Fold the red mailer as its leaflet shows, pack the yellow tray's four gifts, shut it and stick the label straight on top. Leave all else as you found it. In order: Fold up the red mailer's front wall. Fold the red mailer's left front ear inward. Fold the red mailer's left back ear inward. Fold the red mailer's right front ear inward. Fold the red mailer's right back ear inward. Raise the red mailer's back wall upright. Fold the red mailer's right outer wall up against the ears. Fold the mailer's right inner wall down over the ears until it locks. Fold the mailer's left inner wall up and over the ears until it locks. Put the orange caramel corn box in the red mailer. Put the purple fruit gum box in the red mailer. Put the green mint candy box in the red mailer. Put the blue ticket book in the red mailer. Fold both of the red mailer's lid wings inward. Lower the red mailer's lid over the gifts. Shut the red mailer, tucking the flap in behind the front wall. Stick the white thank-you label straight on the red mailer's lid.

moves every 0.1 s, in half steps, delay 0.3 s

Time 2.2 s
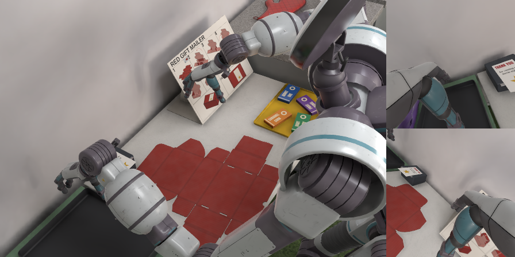C544 R487783593500600500406500534119t521486652i530630654m506630655e621719621 L385788490500600500594500465119t521514652i530370654m506370654e485786412

hold
B496499497
B486497489
B471494479
B457492468
B446490460
B438489454
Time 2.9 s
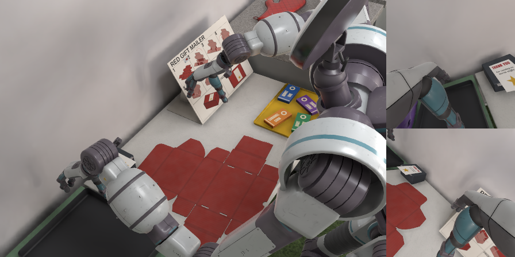C544 R492784594501600500406501535119t521486652i530630654m506630655e625719621 L388790493500600500593500464119t521513652i530370654m506370654e487786412

B435488453
B437489454
B442490457
B451491463
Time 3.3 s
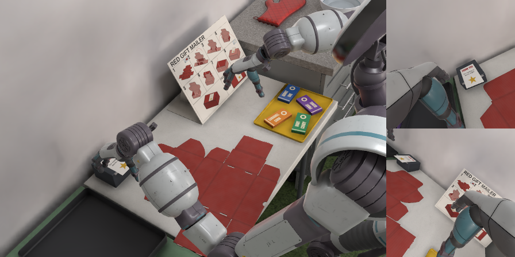C544 R531783600500600500411500546119t521486652i530630654m506630655e661719612 L417788511500600500588500453119t521514652i530370654m506370654e503786420

B462493471
B477496482
hold
hold
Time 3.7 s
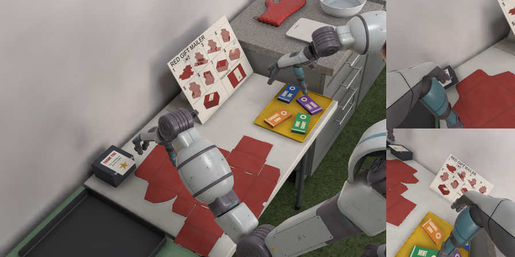C544 R575783601500600500417500556119t521486652i530630654m506630655e710719595 L450787526499600500582501443119t521514652i530370654m506370654e526786426

hold
hold
hold
hold
